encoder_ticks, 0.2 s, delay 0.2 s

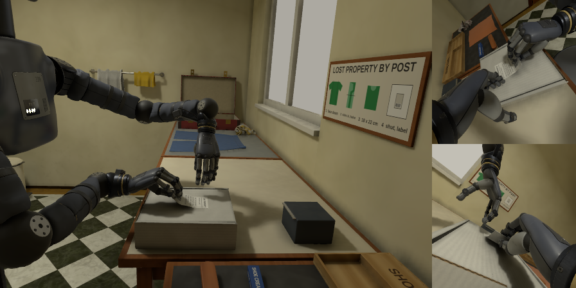R joints 34 18 -89 105 -58 -88 92, 492 20 105, 82 1 -57, 57 0 82, 0, tips 16 42 123, 21 52 125, 3 53 125, -12 53 120, -28 50 110. L joints 62 32 -59 81 85 -82 -38, 551 124 130, -13 15 -98, -14 98 17, 78, tips 15 0 124, 21 -94 126, 4 -93 125, -12 -94 121, -27 -93 108. Torso joints 680. Base. Camera 556 -754 442, 5 97 -23, 100 -4 5
2438,2250,1031,3246,1390,1051,3096,0,16,42,123,21,52,125,3,53,125,-12,53,120,-28,50,110,2749,2409,1377,2970,3020,1110,1610,78,15,0,124,21,-94,126,4,-93,125,-12,-94,121,-27,-93,108,680,0,0,2048

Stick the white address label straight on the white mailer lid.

2434,2249,1030,3236,1385,1055,3104,0,16,53,119,20,42,120,4,49,123,-12,53,120,-28,50,110,2750,2402,1375,2965,3022,1105,1592,79,15,0,124,21,-94,126,4,-93,125,-12,-93,122,-28,-95,107,680,0,0,2048
